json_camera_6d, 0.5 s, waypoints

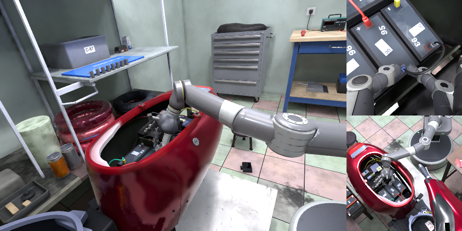R -73 138 861, -40 84 35, -32 -49 81, 8, tips 0 -18 175, 30 108 170, 0 14 177, -30 123 158. Camera 666, -11 -88 -47
{"arm": {"position": [-0.073, 0.138, 0.861], "rotation": [-0.859, -0.217, -0.464, -0.316, -0.489, 0.813], "gripper": 0.008, "thumb": [0.000, -0.018, 0.175], "index": [0.030, 0.108, 0.170], "middle": [0.000, 0.014, 0.177], "ring": [-0.030, 0.123, 0.158]}}

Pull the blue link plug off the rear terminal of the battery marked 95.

{"arm": {"position": [-0.072, 0.112, 0.847], "rotation": [-0.855, -0.220, -0.470, -0.322, -0.486, 0.813], "gripper": 0.000, "thumb": [0.000, 0.010, 0.162], "index": [0.030, 0.108, 0.170], "middle": [0.000, -0.023, 0.156], "ring": [-0.030, 0.108, 0.170]}}
